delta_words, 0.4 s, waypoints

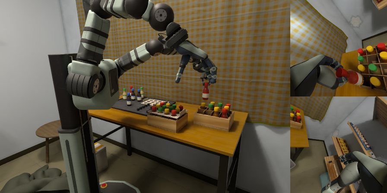R 144 93 506, 0 100 0, 99 0 -10, 81, tips 13 -10 103, 18 89 104, 3 90 105, -11 90 102. L 389 231 1088, 1 100 -1, -99 1 -16, 21, tips 12 -23 104, 19 -56 105, 6 -56 105, -8 -36 46. Base. Camera 472, -1 27 96, 100 4 0

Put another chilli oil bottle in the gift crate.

L down 70 near 3 tipaway 0 close 15t500489497i499505498m500507497r500500500 B500500500
